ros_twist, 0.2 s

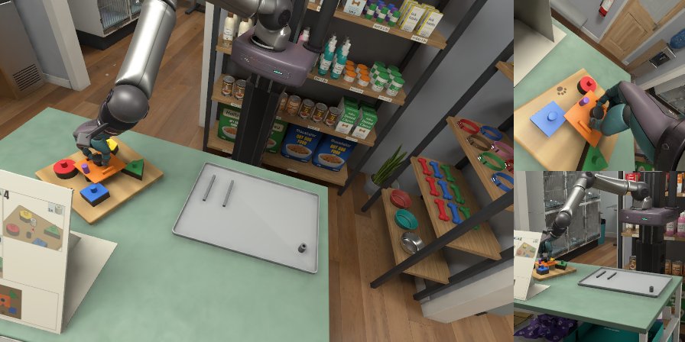R 663 -215 78, 0 0 -100, 5 -100 0, 13, tips 17 28 125, 16 67 126, 7 45 69, -10 42 62, -22 40 55. Base. Camera 997 253 633, -69 -11 -72, -36 91 21

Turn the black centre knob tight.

twist: {linear: {x: 0.000, y: 0.000, z: 0.000}, angular: {x: 0.00, y: 0.00, z: 0.00}}
gripper: {position: 0.016}
thumb: {thumb_x: -0.005, thumb_y: -0.062, thumb_z: 0.005}
index: {index_x: -0.011, index_y: 0.055, index_z: 0.004}
middle: {middle_x: 0.000, middle_y: 0.000, middle_z: 0.000}
ring: {ring_x: 0.000, ring_y: 0.000, ring_z: 0.000}
little: {little_x: 0.000, little_y: 0.000, little_z: 0.000}
cmd_vel: {linear: {x: 0.000, y: 0.000}, angular: {z: 0.00}}
